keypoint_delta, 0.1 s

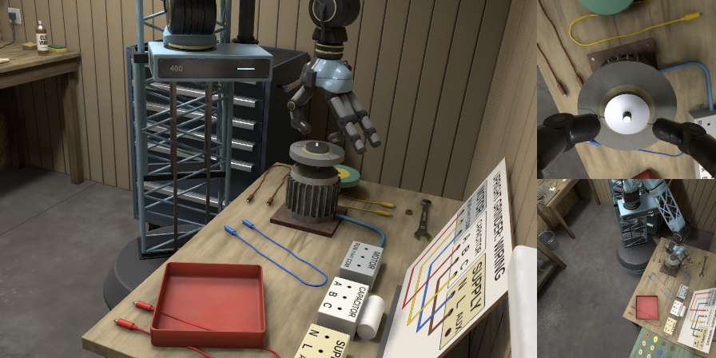R 139 367 1093, -1 100 -1, 78 0 -63, 51, tips 0 -38 160, 30 125 157, 0 36 162, -30 123 159. Base. Camera 575, 3 40 91, 100 -7 0

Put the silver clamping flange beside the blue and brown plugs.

R499515498t500500500i500500501m500500500r500502498 B500500500
